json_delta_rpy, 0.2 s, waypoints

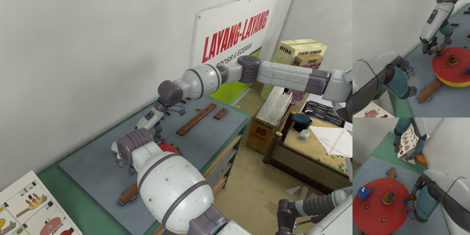R 849 186 951, -1 1 -100, 57 82 0, 12, tips 24 35 133, 27 79 134, 8 56 87. L 833 373 1002, -1 0 -100, -89 45 1, 34, tips 21 -31 153, 34 -85 154, 9 -86 154. Base. Camera 499 808 1677, 27 -73 -63, -92 -39 7

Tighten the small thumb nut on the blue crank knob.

{"right": {"position": {"x": 0.3, "y": -0.1, "z": 0.3}, "rotation": {"roll": -0.1, "pitch": -0.1, "yaw": 0.0}, "grip": 0.12, "thumb": {"thumb_x": -7.1, "thumb_y": -0.5, "thumb_z": 0.0}, "index": {"index_x": 7.5, "index_y": 0.9, "index_z": 0.0}, "middle": {"middle_x": 0.0, "middle_y": 0.0, "middle_z": 0.1}}, "left": {"position": {"x": -0.1, "y": 0.1, "z": 0.0}, "grip": 0.28, "thumb": {"thumb_x": 0.1, "thumb_y": -0.1, "thumb_z": 0.0}, "middle": {"middle_x": 0.0, "middle_y": -0.5, "middle_z": 0.0}}, "base": {"forward": 0.2, "left": 0.0, "turn_left": 0.0}}
